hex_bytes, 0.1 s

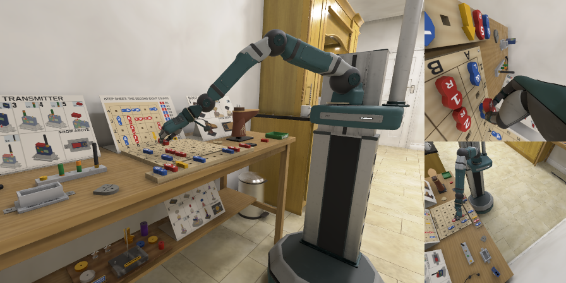R -201 187 889, -52 72 47, -68 -1 -74, 5, tips 15 32 124, 16 61 125, 6 45 63. Base. Camera 250, 0 21 98, 100 -1 0

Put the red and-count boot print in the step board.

800800800800800800FFF80080080080080080080080080070B800801
